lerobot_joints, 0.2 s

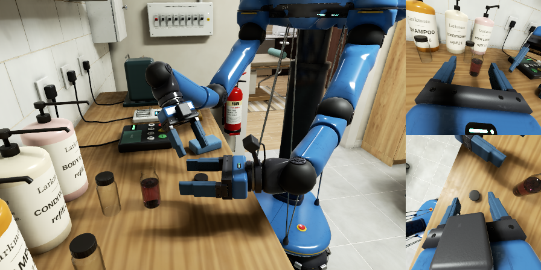R joints -1 51 71 40 -106 -58, 708 -66 94, 15 62 -77, 97 -24 0, 66. L joints 0 56 35 85 -61 93, 827 17 104, 49 -87 -7, -87 -49 0, 75. Torso joints 542. Camera 1172 309 423, -72 -53 -44, -59 81 -1
{"right_j1.pos": -1.1, "right_j2.pos": 51.3, "right_j3.pos": 71.0, "right_j4.pos": 40.0, "right_j5.pos": -105.7, "right_j6.pos": -57.9, "right_grip.pos": 70, "left_j1.pos": -0.4, "left_j2.pos": 55.7, "left_j3.pos": 35.1, "left_j4.pos": 85.1, "left_j5.pos": -60.6, "left_j6.pos": 93.0, "left_grip.pos": 80, "t1.pos": 542.2}

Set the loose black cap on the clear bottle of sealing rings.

{"right_j1.pos": -1.1, "right_j2.pos": 52.0, "right_j3.pos": 71.2, "right_j4.pos": 40.2, "right_j5.pos": -106.4, "right_j6.pos": -57.3, "right_grip.pos": 70, "left_j1.pos": -0.4, "left_j2.pos": 55.1, "left_j3.pos": 37.8, "left_j4.pos": 84.0, "left_j5.pos": -60.8, "left_j6.pos": 95.4, "left_grip.pos": 80, "t1.pos": 519.1}
